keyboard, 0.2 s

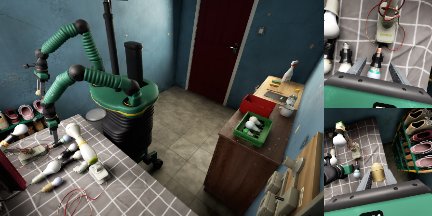R -823 595 995, -23 94 -26, -75 0 66, 36. L -715 837 813, -12 99 -12, -70 1 72, 74. Base. Camera 928, 2 57 82, 100 -4 0

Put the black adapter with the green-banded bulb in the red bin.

R> x10 L> a1 f3 s1
